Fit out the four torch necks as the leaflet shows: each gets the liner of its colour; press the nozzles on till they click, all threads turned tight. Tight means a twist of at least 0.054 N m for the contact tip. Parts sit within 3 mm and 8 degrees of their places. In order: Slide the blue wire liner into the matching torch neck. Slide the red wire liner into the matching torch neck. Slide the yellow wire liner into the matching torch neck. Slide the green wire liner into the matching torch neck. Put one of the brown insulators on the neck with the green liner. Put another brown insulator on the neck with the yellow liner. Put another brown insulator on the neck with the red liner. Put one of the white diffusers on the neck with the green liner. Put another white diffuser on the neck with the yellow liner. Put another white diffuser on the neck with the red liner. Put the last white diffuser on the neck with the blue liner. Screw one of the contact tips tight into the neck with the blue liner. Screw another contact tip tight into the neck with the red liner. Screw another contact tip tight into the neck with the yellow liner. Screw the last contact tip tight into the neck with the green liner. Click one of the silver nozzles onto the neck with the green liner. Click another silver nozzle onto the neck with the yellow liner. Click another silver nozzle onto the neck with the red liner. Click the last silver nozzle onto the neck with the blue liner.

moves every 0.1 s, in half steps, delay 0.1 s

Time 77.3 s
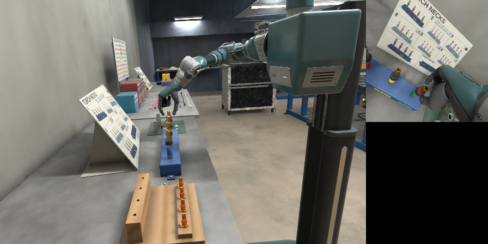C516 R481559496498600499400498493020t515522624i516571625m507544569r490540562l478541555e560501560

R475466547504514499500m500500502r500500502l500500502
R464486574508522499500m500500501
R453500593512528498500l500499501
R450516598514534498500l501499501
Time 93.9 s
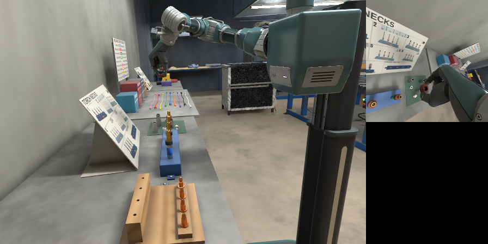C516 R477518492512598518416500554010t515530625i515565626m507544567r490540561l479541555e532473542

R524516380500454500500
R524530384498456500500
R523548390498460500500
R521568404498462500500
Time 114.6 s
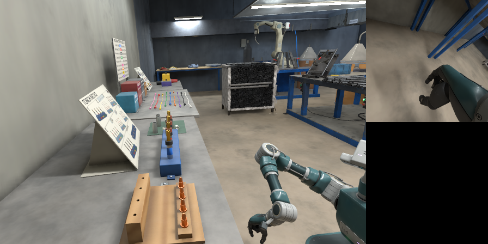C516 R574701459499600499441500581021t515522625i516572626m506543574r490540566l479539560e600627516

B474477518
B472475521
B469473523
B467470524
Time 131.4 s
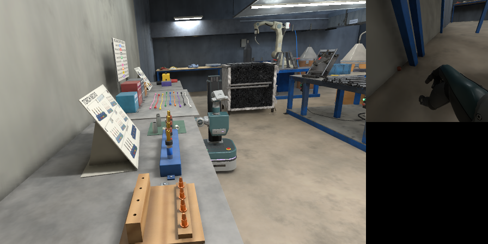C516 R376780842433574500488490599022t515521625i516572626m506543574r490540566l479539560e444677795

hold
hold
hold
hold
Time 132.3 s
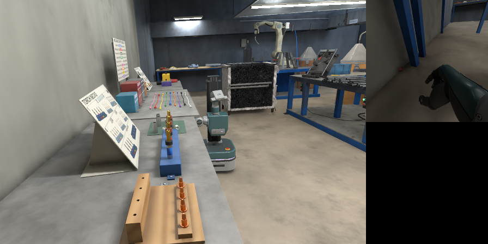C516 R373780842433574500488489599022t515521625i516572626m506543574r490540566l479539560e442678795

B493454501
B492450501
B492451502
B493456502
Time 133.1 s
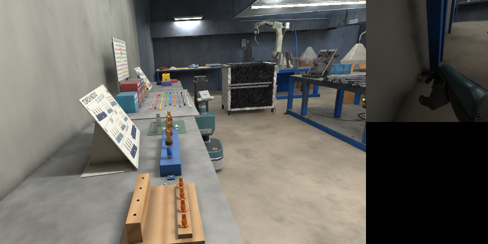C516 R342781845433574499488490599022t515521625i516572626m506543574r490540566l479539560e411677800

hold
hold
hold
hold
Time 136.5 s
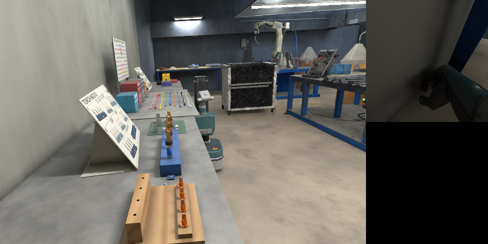C516 R330784855448585493454480586022t515521625i516572626m506543574r490540566l479539560e414691804

R500502500e503508510
R502502498
hold
R502500500
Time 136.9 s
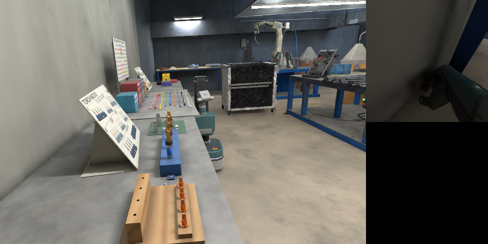C516 R330785855448585493454480586022t515521625i516572626m506543574r490540566l479539560e414692806

R502500500
hold
hold
hold
hold
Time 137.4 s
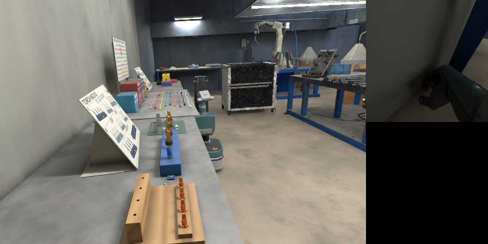C516 R330786855448585493454480586022t515521625i516572626m506543574r490540566l479539560e415692806

hold
hold
R502500498
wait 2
Ri499500499
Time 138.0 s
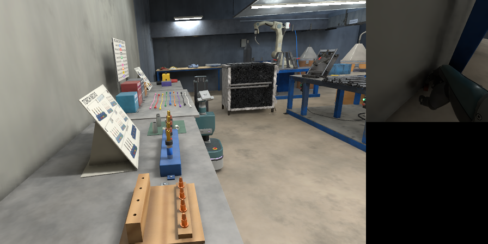C516 R330786855448585493454480586022t515521625i516572626m506543574r490540566l479539560e415692806

hold
hold
hold
R504498499
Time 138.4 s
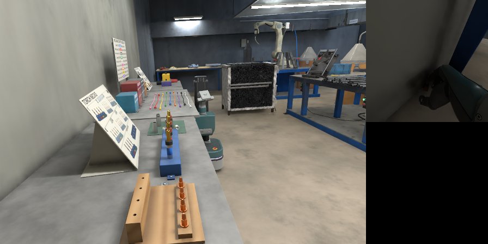C516 R330786855448585493454480586022t515521625i515573625m506544574r490540566l479539560e415692806

R507496495
R507496493
R507498491
R509498491
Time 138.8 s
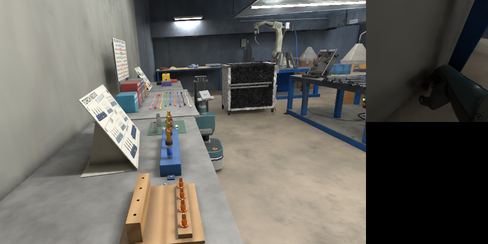C516 R331786854448585493454480586022t515521625i515573625m506544574r490540566l479539560e414691805

R509498491
R509498491
R509500491
R511502491
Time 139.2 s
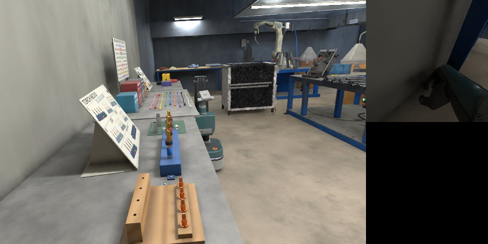C516 R333785852448585493454479586022t515521625i515573625m506544574r490540566l479539560e413689804

R511502491
R509504491i500499501
R509504491i500498501
R509504493i500497500
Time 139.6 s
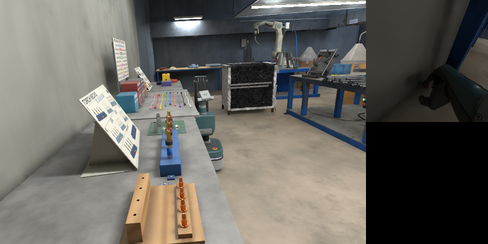C516 R334785851448585493454479586023t515521625i515575626m506544574r490540566l479539560e413687803

R507506493
R507506495i500496499
R505506495
R503504496498500500500i499499500
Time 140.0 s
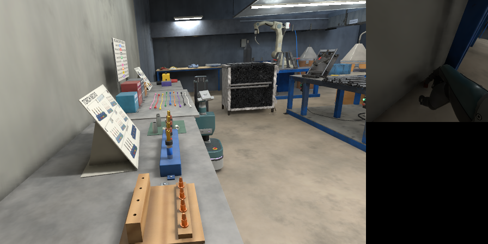C516 R336786850448585493454479586021t515521625i516570625m506543574r490540566l479539560e413686803

hold
Ri499501501
Ri499502501
R502500500
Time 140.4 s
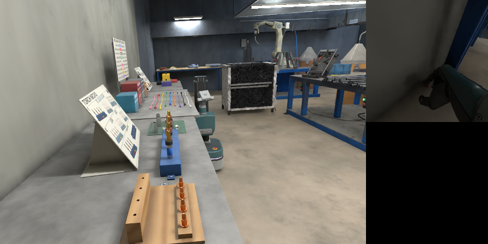C516 R336786849448585493454479586021t515521625i515570625m506543574r490540566l479539560e413686803

R502498498i499503500
R502496498i499503500
R503494496i499503500
R504490497
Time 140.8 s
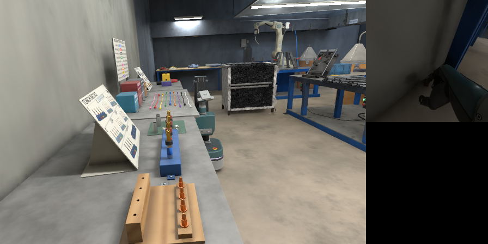C516 R336786849448585492454480586022t515521625i515572626m506544574r490540566l479539560e412686803

Ri500501500
Ri500499500
R500498500
Ri500499500
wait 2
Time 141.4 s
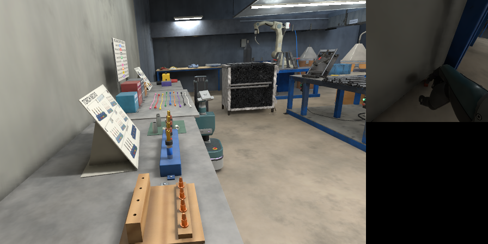C516 R336785848448585492454480586022t515521625i515573626m506544574r490540566l479539560e412684802

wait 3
R497496506502498498500t500502500i500498500
R495494509
R490492517503496496500
R487492518505494495500
R485492522505494493500
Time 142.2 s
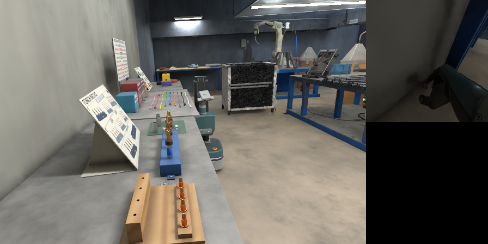C516 R335784850450586493452480586020t515523625i515571626m506543574r490540566l479539560e412684803

R485494522505494495500
R487498520505494495500
R492500517504496497500
R494500511503498496500
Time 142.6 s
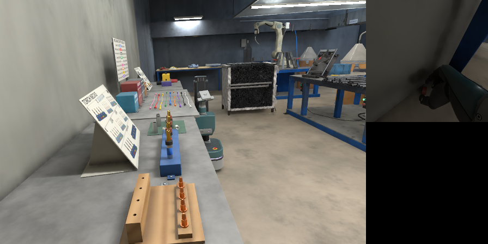C516 R332783854454588493448479583019t515523625i515571626m506543574r490540566l479539560e413687805

R495498507502498498500
R498504502
R500510500
R502512500
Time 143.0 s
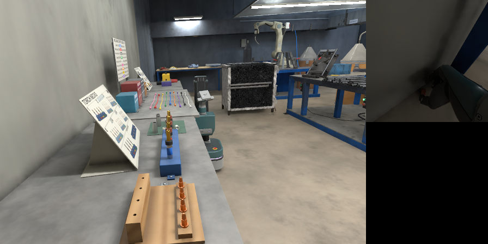C516 R331784856456589494446478581019t515523625i515571626m506543574r490540566l479539560e413689806

R502512502
R500512500
R502512500
R500508500
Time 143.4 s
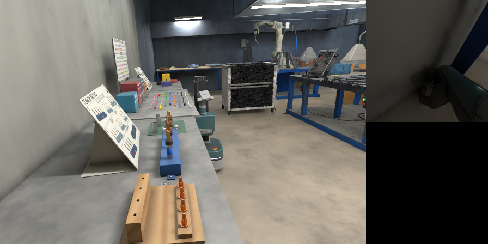C516 R331787856456589494446478581019t515523625i515571626m506543574r490540566l479539560e415693807

R502506502
R500504500
R502502500
hold
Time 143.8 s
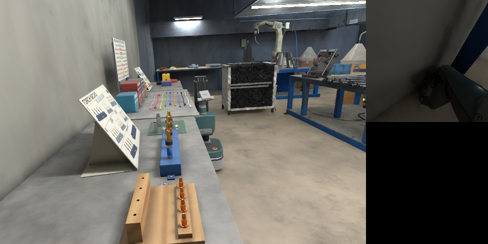C516 R331788856456589494446478581020t515523625i515571626m506543574r490540566l479539560e416695807

hold
Rt500499500
hold
hold
Rt500499500
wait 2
R502502502496500497500t500504500i500493499
R502500502493500495500
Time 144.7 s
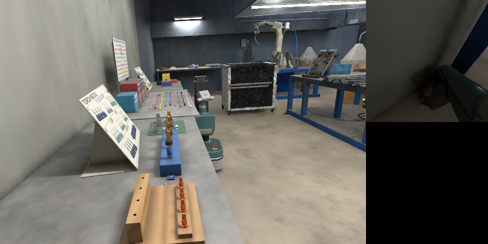C516 R331789856456589494446479581019t515523624i515571626m506543574r490540566l479539560e416695807

Rt500504500i500494500
Rt500505500i500496500
Rt500504500i500496500
Rt500505500i500499500
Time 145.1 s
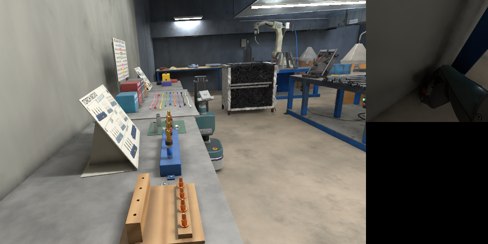C516 R331789856458590491446483582012t515526625i515564626m506543574r490540566l479539560e415694809

Rt500503499i500496499
R500496502t500506498i501493498m500500497r500500497l500500498
R502492500l501500497
R502488498t500505499i501494499m500500497r500500497
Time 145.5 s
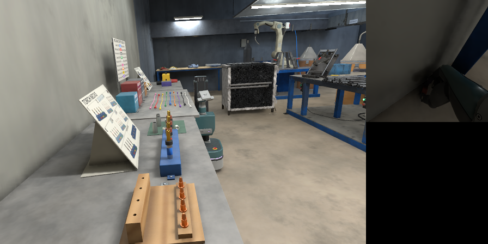C516 R331789856458590491446483582011t515527624i515563625m506544573r490540564l479539559e415694809

R504486497m500500497r500500497l501500497
R504486497m500500497r500501498l500501498
R504484497i500495499
R507488495
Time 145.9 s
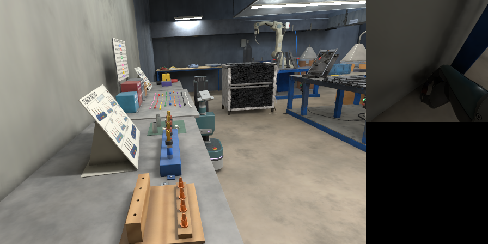C516 R332786856458590491446483582011t515527624i516562626m506544569r490541561l479540555e414691808

R504490497
R503494496
hold
R502498500
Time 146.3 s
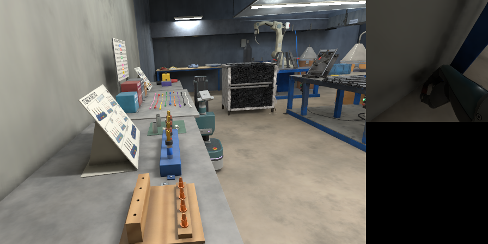C516 R332785855458590491446483582011t515527624i515563626m506544569r490541561l479540555e413688807

hold
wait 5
R507494493497508504500
R514492486495516509500
R523488477492524515500
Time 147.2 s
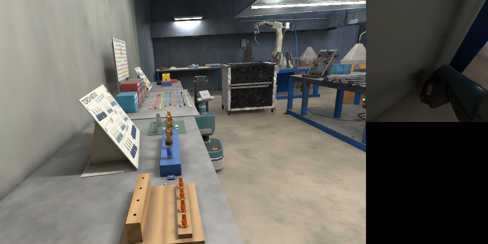C516 R333785854456589491449483584011t515527624i515563626m506544569r490541561l479540555e413687807

R530486476489530519500
R532482472487534520500
R532484472487536520500
R532486470487534518500
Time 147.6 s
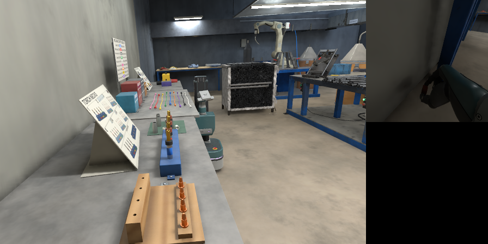C516 R338782849443582495469484594011t515527624i515563626m506544569r490541561l479540555e411681802

R528486471489532519500
R521488479492524515500m500500499r499500499
R516494486495516509500l500500499
R509496493497508504500
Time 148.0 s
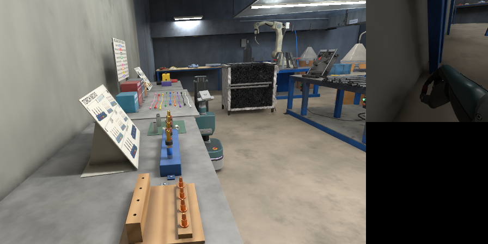C516 R343779845434575502490488599011t515527624i515563626m506544568r490541561l479540555e410676801

R503496496498504502500
hold
hold
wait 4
B500502500
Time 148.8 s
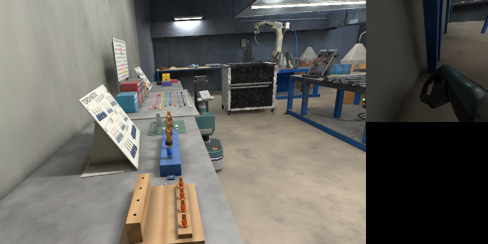C516 R344779844433574503493490599011t515527624i515563626m506544568r490541560l478540554e410675801

B501507500
B502514499
B503521498
B504528497
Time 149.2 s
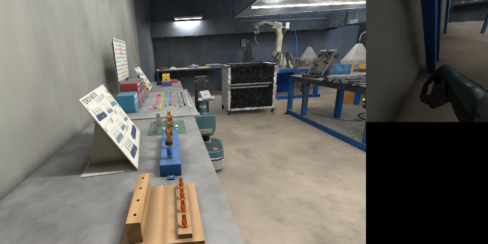C516 R346779844433574503493490599011t515527624i515563626m506544568r490541560l478540554e413675800

B504535497
B505542497
B506548497
B507554496
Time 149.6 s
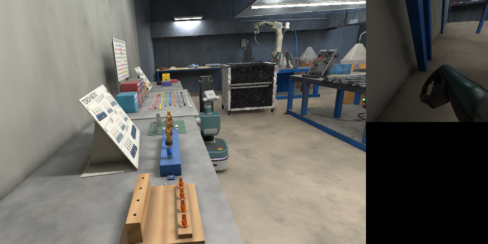C516 R359779844433574504494490599011t515527624i515563626m506544568r490541560l478540554e425675800

B508559495
B508564495
B509568495
B509571495
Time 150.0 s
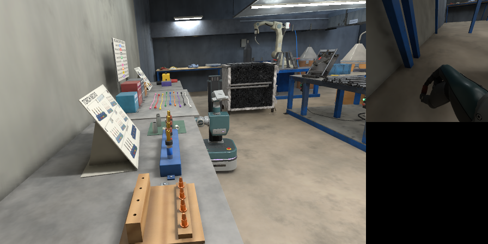C516 R383779843433574504495490599011t515527624i515563626m506544568r490541560l478540554e448675798

B510574494
B510576494
B510578494
B510578494
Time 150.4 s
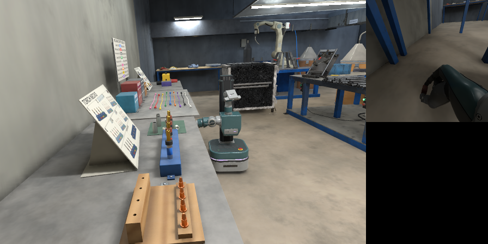C516 R412779842433574505497490599011t515527624i515563626m506544568r490541560l478540554e477675796

B510578494
B511578494
B510577494
B510574494
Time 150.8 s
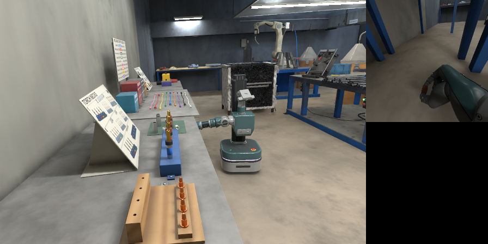C516 R444779839433574507498490599011t515527624i515563626m506544568r490541560l478540554e508675793

B509571494
B509568495
B509564495
B508559495
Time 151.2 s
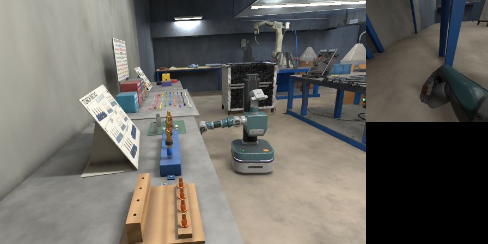C516 R474779837434574508500490599011t515527624i515563626m506544568r490541560l478540554e537675789

B507554495
B506548496
B505542497
B505535498
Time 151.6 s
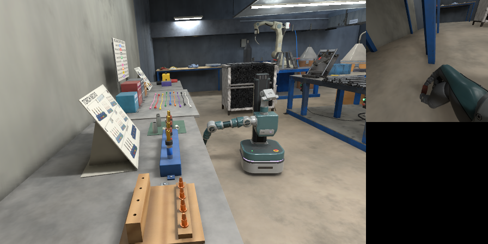C516 R496779835434574509501490599011t515527624i515563626m506544568r490541560l478540554e559675787

B504529498
B503522498
B501514499
B500507500
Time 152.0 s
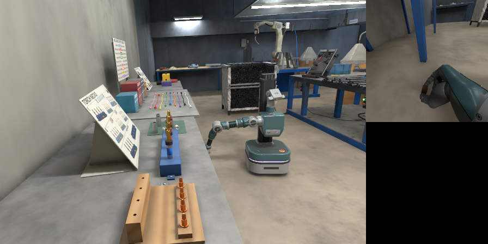C516 R509779834434574509502490599011t515527624i515563626m506544568r490541560l478540554e571675785

hold
hold
hold
hold
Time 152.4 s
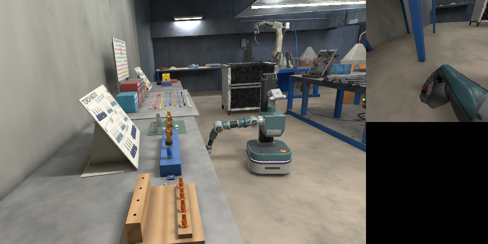C516 R510779834434574509502490599011t515527624i515563626m506544568r490541560l478540554e573675784

hold
hold
R493498489
R483496476
R466492451
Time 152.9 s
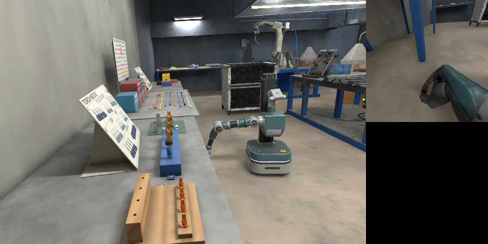C516 R510779832434574509502490599011t515527624i515563626m506544568r490541560l478540554e573675784

R453488431
R442484405
R437482387
R436478374500500498500
